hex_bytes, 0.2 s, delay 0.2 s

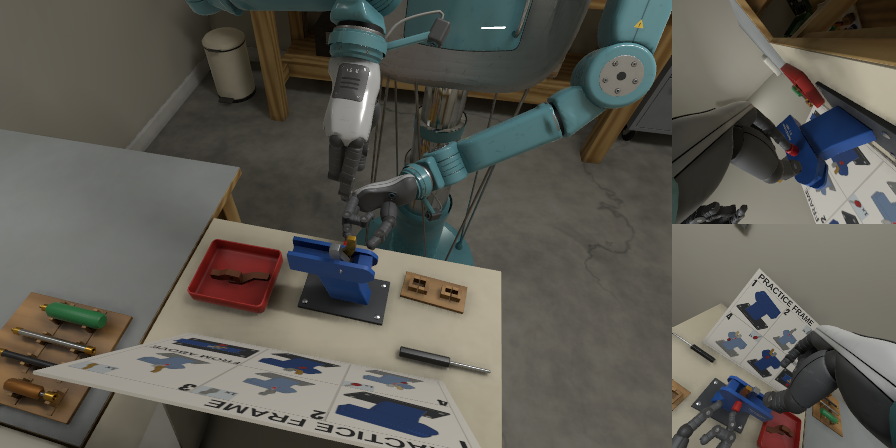R 10 359 360, -2 100 -7, -30 -7 -95, 28, tips 15 17 124, 15 77 126, 6 43 74. L 23 525 382, -31 1 -95, 95 0 -31, 11, tips 15 -28 125, 15 -63 124, 6 -44 74. Base. Camera 636, -3 78 62, 100 3 0

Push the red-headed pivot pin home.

800800800800800800B4B8008008008008008008008008008038017F9800800800D9D8008008007FE7F0804800800800805800801
